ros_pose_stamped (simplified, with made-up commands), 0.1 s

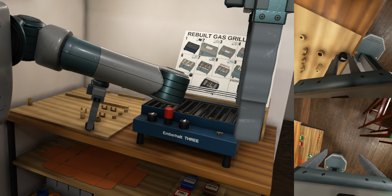R 668 -95 361, 0 0 -100, 0 -100 0, 128. L 140 518 30, -19 -9 -98, 42 -91 0, 35. Base. Camera 644 -469 468, -26 92 -27, 95 29 8
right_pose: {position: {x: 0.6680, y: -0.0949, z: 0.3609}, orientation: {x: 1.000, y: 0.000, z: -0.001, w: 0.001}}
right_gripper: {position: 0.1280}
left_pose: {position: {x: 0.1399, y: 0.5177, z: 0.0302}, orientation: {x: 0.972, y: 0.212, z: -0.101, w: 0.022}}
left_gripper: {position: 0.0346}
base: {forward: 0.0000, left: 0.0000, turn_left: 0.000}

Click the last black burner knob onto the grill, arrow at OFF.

right_pose: {position: {x: 0.6679, y: -0.0949, z: 0.3610}, orientation: {x: 1.000, y: 0.000, z: -0.001, w: 0.000}}
left_pose: {position: {x: 0.1395, y: 0.5181, z: 0.0382}, orientation: {x: 0.970, y: 0.221, z: -0.101, w: 0.023}}
left_gripper: {position: 0.0002}
